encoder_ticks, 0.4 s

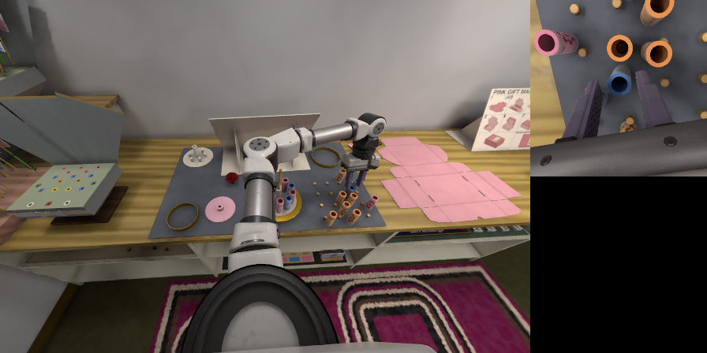R joints -4 88 87 81 77 94 96, 656 -360 96, -26 -3 -97, -10 99 0, 36. Torso joints 622. Base. Head -3 48. Camera 248 -4 612, 67 -4 -74, -5 -100 0
2004,3055,3037,2973,2922,3122,3137,36,622,0,0,2048,2014,2595

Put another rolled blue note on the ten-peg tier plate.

2003,3035,3056,2976,2944,3100,3146,21,622,0,0,2048,2013,2595
